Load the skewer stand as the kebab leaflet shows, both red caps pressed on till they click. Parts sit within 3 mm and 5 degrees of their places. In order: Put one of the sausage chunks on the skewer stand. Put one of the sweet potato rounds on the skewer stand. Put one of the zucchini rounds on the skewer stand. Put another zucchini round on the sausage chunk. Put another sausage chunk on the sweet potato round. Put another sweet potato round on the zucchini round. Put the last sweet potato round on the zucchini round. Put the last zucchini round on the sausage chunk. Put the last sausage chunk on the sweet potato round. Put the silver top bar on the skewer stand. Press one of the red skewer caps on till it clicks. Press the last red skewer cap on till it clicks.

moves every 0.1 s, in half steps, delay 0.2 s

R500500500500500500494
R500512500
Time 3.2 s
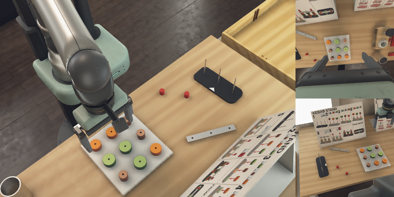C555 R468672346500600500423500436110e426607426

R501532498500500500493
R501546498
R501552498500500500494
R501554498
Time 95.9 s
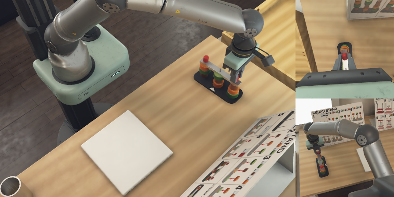C555 R559714417500600500429500429017e473628423

hold
hold
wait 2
R500472500500500500503
R497440500500500500520
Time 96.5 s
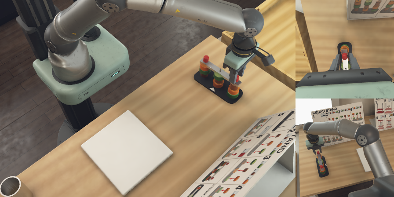C555 R559713417500600500429500429030e473628423

R481418505
R464418513500500500520e456462514
R452434516
R452460516
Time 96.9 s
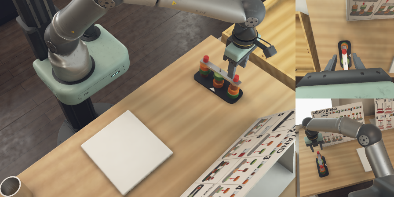C555 R556700417501600500429500429065e466622426

R469482511
hold
hold
hold
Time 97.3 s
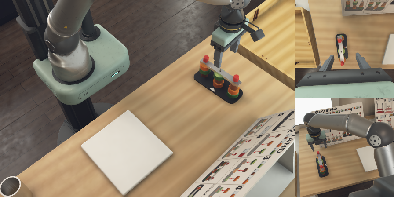C555 R548692420501600500429500429070e459617428

hold
hold
hold
hold
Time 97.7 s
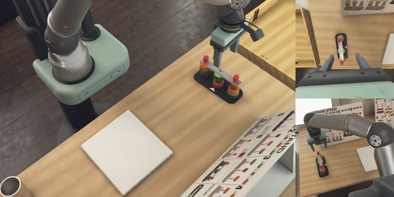C555 R548692420500600500429500429070e459617428

hold
hold
hold
hold
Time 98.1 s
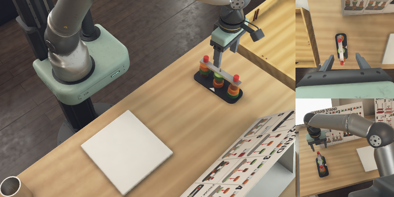C555 R548692420500600500429500429070e459617428

done
